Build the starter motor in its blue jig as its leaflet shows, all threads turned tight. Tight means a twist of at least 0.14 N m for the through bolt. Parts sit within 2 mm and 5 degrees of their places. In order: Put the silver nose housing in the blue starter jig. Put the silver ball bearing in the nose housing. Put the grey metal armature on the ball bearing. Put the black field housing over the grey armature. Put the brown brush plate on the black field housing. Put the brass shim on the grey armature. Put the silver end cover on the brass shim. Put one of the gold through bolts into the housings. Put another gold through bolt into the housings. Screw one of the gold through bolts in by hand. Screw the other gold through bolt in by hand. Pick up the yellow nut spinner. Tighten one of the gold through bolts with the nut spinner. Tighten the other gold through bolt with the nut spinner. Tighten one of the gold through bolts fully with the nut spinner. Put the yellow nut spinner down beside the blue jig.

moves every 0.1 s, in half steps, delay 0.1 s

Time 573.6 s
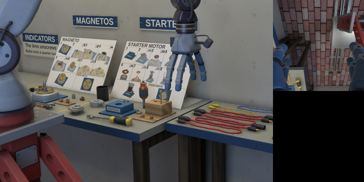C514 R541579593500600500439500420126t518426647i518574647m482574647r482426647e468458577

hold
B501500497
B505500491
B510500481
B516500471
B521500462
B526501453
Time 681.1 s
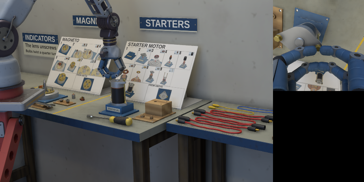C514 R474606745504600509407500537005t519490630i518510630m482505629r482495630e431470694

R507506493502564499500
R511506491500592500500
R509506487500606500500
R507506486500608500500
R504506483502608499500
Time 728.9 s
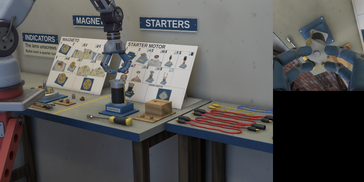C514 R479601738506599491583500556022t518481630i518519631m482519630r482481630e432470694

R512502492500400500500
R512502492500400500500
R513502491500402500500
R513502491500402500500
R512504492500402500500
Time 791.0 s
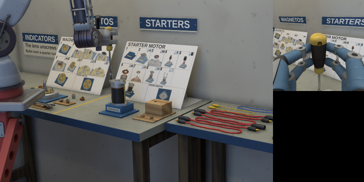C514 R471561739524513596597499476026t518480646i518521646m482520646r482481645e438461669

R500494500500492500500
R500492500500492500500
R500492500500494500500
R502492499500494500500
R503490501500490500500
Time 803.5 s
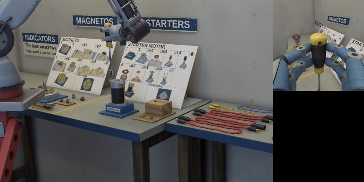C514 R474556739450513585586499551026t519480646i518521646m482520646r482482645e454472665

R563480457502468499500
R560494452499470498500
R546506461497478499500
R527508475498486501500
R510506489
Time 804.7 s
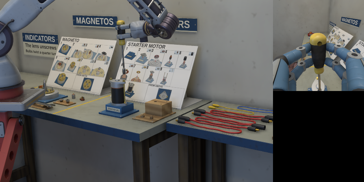C514 R488554728430514570571499571026t518479646i518521646m482520646r482482645e464482663

R499524498499500503500
R500520500
R500514500
R500506500
hold
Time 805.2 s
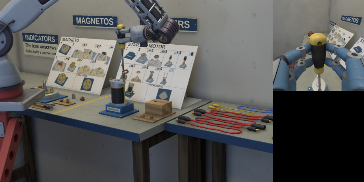C514 R487559727430513570571500571026t518479646i518521646m482520646r482482645e466485664

R500500500
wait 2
R500502500
R502502499
R502504499
R500504500
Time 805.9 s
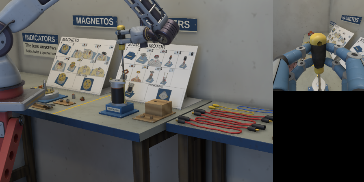C514 R488559727430513570571500571026t518479646i518521646m482520646r482482645e466486663

R500506500
R500506500
R499506498500502500500
R499504498500508500500
R499504498500512500500
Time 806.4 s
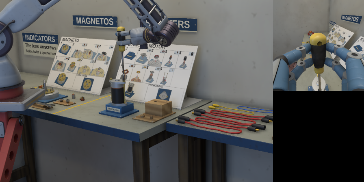C514 R487560727431513572572500569026t518479646i518521646m482520646r482482645e466486663

R499506498500516500500
R497502499500518500500
R496500498500522500500
R495500496499530498500
R495500496499538498500
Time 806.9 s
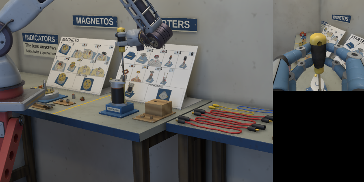C514 R487561727446513583584499555026t518479646i518521646m482520646r482482645e463480660

R495498496500544500500
R493498497500544500500
R493498497500544500500
R494498499500544500500
R494498499500546500500
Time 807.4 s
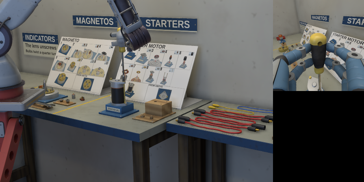C514 R487561727480513597598500520026t518479646i518521646m482520646r482482645e455470655

R493498500500546500500
R493498500500546500500
R493498500500546500500
R493498500500546500500
R494498502499546498500t501529486i499453467r499541474
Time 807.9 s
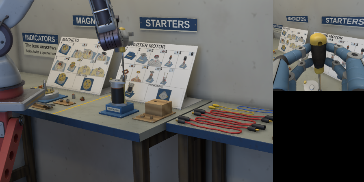C514 R486561727518513597598500482026t518479646i518521646m482520646r482482645e447463657

R494498502499546498500
R494498502500544500500
R496498500500530500500
R498498501500516500500
hold
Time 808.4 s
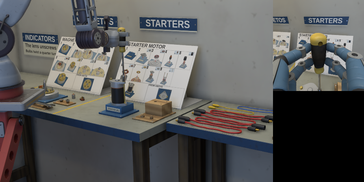C514 R486561727544513589590499456026t519480645i518522646m482520646r482482645e441460664

hold
hold
R501498502500490500500
R503498501500478500500
R504498500500480500500
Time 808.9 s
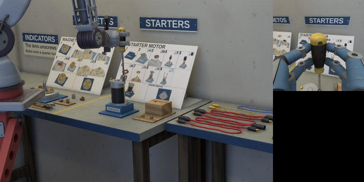C514 R486561727537513592593499463026t519480645i518521646m482520646r482482645e442461662

R500496500500486500500
R500494500500492500500
R502492499501494502500
R500490500501496502500
R500490500501496502500t499529488m499456473
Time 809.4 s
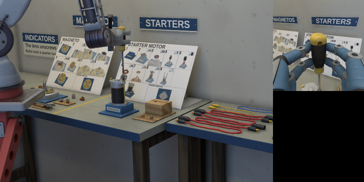C514 R486560727529513595596500471026t519480645i518521646m482520646r482482645e443461659

R493490504500494507500
R485492507499492520500
R467506512495486541500
R452522514490482561500t500530486m500457475
R444540512481480574500
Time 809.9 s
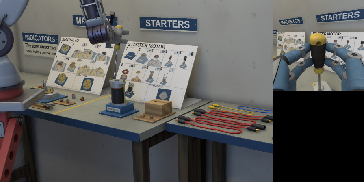C514 R479561730515522596595525480026t518479646i518520646m482519646r482481646e439458658

R441550505474482578500
R445560495467488578500
R448562486462494574500
R456564476455500570500
R462566470450506566500
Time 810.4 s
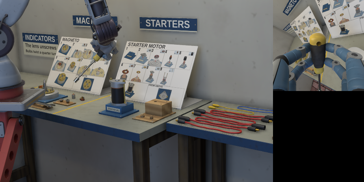C514 R465576728483548586563573472026t518479646i518520645m482519646r482481646e440459660

R472568464444512560500
R479568456442516554500
R490566452439522546500
R498566449437526538500
R507564448437530531500
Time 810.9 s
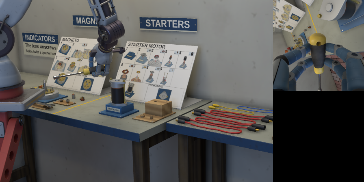C514 R460594716467574559521566428026t518479646i518520645m482519646r482481646e443462663

R516562447439534523500
R529558448440540515500
R537558450442542509500
R545556455446544501500
R551554458452546495500
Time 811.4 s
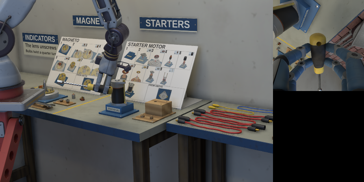C514 R467611702471592527484523404026t518479646i518520645m482519646r482481646e448468668

R558554465457550489500
R564558470461550484500
R561568480469546482500t500531485i499455469m499458475r499543473
R552574488479538482500
R530568495488524489500
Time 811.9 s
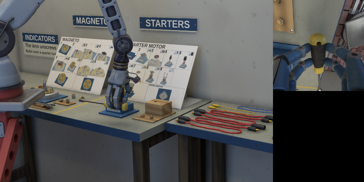C514 R483627694489599507448500414026t519479646i518520645m482519646r482481646e456478674

R513552499
R502538499499504498500
R499528498
R500520500
R500516500
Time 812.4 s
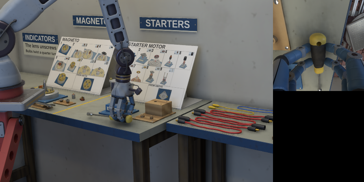C514 R484637694492600505444499417026t519479646i518520645m482519646r482481646e460485677

R500512500
R500508500
R500504500
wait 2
Rt500516494i500474488m500476490r500524489
Rt500501500i500499500m500499500r500501500
Rt500499500i500501500m500500501r500499500
Rm500501500
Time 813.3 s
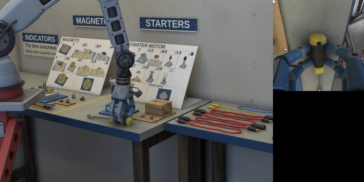C514 R484638694492600505444500417028t519477647i518522646m482520646r482479646e461487677

Rt500499500
Ri500500499r500500499
Rt500495500i500504500m500504500r500496500
Rt500491500i500509500m500510500r500489500
Rt500491500i500510501m500513500r500488501
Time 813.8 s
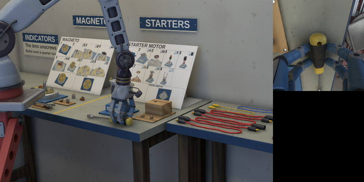C514 R484639694492600505444500417035t519474647i518525646m482523646r482477646e461487677

R500502500t500496500i500506501m500508500r500493501
Rm500503500r500498500
hold
R500492500t500496500i500503500m500503500r500496500
R500480500t500494500i500506500m500505500r500494500
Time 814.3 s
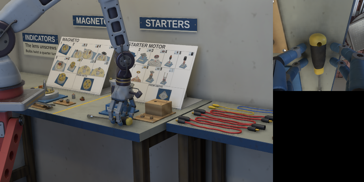C514 R484639694492600505444500417049t519468647i518533647m482533646r482468647e461487677

R500454500i500505500
R501426502
R501406502
R500400500
R499414498
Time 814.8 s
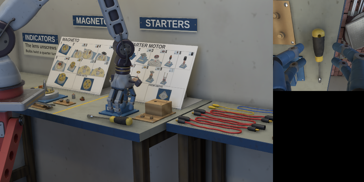C514 R485625694492600505444500417060t519462647i518537647m482537646r482463647e454476674

R499440498
R499468498
hold
R500498500
hold
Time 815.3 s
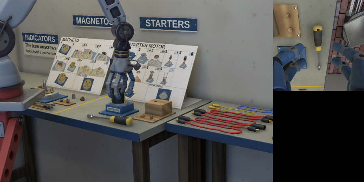C514 R484611694492600505444500417060t519462647i518537647m482537646r482463647e446467670

hold
hold
hold
hold
hold
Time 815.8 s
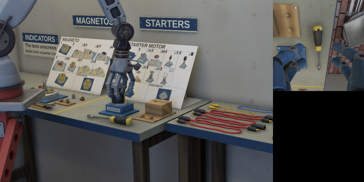C514 R484612694492600505444500417060t519462647i518537647m482537646r482463647e447467670

hold
hold
hold
hold
hold
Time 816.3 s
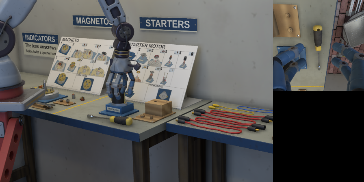C514 R484612694492600505444500417060t519462647i518537647m482537646r482463647e447467670

done
